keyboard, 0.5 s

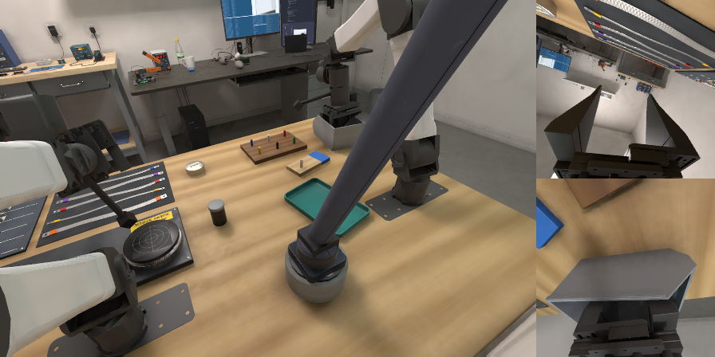R 176 363 730, 13 99 -9, -27 12 95, 35. L -368 276 427, -41 37 83, -86 15 -49, 75. Camera 385, -4 59 81, 100 6 0

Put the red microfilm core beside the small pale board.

R> f1 w1 x16
